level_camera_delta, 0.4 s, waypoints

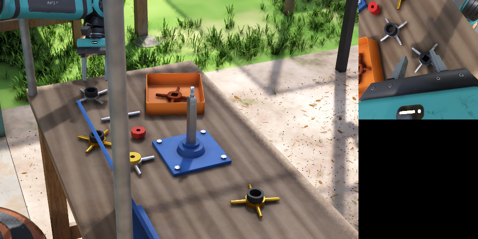R -255 874 1680, 2 82 -57, -100 1 -3, 58. Camera 951, 0 52 85, 100 -1 0

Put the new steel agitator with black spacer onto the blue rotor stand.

R482516500495507501510
